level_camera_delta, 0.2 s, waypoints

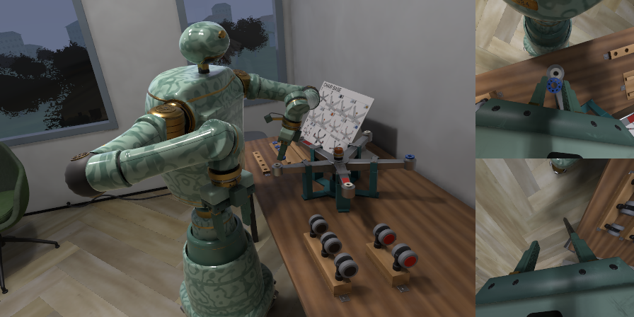R -65 438 597, 0 100 0, 77 0 64, 63. L 100 520 1126, -31 94 11, 34 1 94, 29. Base. Camera 737, -5 41 91, 99 13 0

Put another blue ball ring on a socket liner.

R501499500500499500500 L490505504500500500471 B500500500
